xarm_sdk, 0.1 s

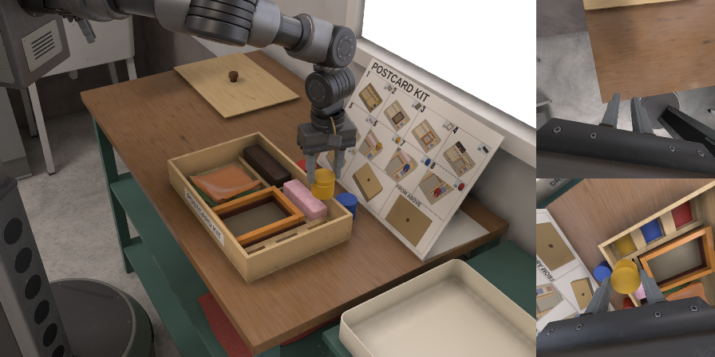R 85 -770 147, 0 0 -100, -54 84 0, 48. L 497 15 206, 11 -24 -97, -90 -43 0, 20. Base. Camera -880 -931 842, 78 23 -59, 28 -96 0
right.set_servo_cartesian([84.9, -769.6, 147.3, 180.0, 0.1, -147.1])
right.set_gripper_position(374)
left.set_servo_cartesian([497.3, 15.2, 205.6, 179.8, -15.0, -64.5])
left.set_gripper_position(157)
base.move(0.0, 0.0, 0.0)

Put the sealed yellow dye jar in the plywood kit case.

right.set_servo_cartesian([64.0, -770.8, 145.0, 179.9, 0.1, -138.3])
right.set_gripper_position(272)
left.set_servo_cartesian([497.5, 15.2, 205.6, 179.8, -15.0, -64.5])
